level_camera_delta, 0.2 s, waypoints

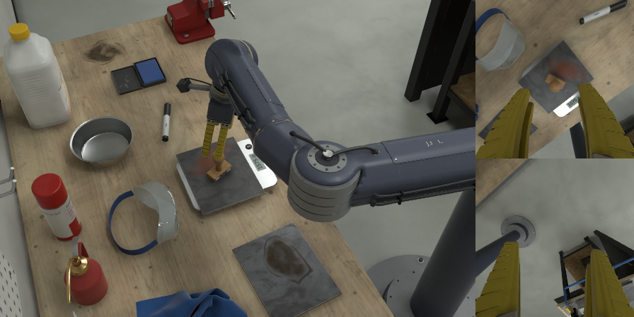R 447 826 1479, 0 100 0, 28 0 96, 110. L -68 904 838, -17 98 4, 22 -1 98, 81. Camera 1053, -2 76 65, 100 2 0

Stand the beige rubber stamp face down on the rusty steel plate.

R500500500 L502468500500500500499
